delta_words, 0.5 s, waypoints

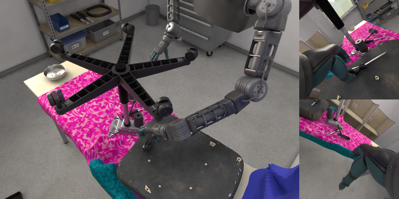R 71 886 1224, 0 100 0, -81 0 -59, 96, tips 15 -12 123, 21 106 124, 4 106 125, -13 107 122. L 5 889 622, -19 98 9, 82 21 -53, 50, tips 15 -14 124, 21 -79 126, 4 -79 125, -13 -80 122. Base. Camera 1023, 0 71 70, 100 0 0

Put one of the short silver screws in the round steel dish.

R right 1t500500500i500500500m500500500r500500500 L right 100 up 6 away 19 ccw 4 tipright 2 close 1i500500500r500499500 B500500500
